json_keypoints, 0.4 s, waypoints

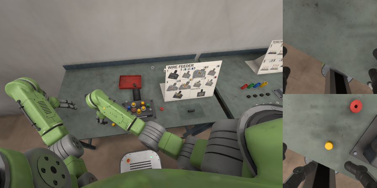R 389 167 109, 0 1 -100, 50 -87 -1, 126, tips 18 -74 146, 18 72 147, -18 31 146, -18 -31 146. L 419 423 205, 0 0 -100, 49 -87 0, 126, tips 18 74 147, 18 -74 147, -18 -74 147, -18 74 147. Base. Head -8 58. Camera 101 -7 825, 52 -8 -85, -14 -99 0
{"right": {"points": [388.6, 166.2, 229.4, 352.8, 230.6, 109.8, 425.1, 103.7, 109.0], "thumb": [18.3, -73.9, 146.3], "index": [18.4, 72.5, 146.8], "middle": [-18.4, 31.3, 146.0], "ring": [-18.4, -31.2, 145.9]}, "left": {"points": [418.7, 423.5, 325.1, 454.3, 359.6, 205.1, 383.0, 487.1, 205.0], "thumb": [18.4, 74.0, 146.6], "index": [18.4, -74.1, 146.5], "middle": [-18.4, -74.1, 146.5], "ring": [-18.4, 74.1, 146.5]}, "base": [0.0, 0.0, 0.000], "head": [-0.141, 1.012]}

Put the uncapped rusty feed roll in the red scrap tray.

{"right": {"points": [407.4, 120.3, 259.3, 372.5, 184.4, 139.3, 443.7, 56.8, 139.4], "thumb": [18.3, -74.8, 146.1], "index": [18.4, 72.4, 146.9], "middle": [-18.4, 31.1, 145.6], "ring": [-18.4, -31.4, 145.5]}, "left": {"points": [418.7, 422.5, 325.3, 454.2, 358.8, 205.2, 383.3, 486.5, 205.4]}, "base": [-0.2, -0.2, 0.000], "head": [-0.143, 1.009]}
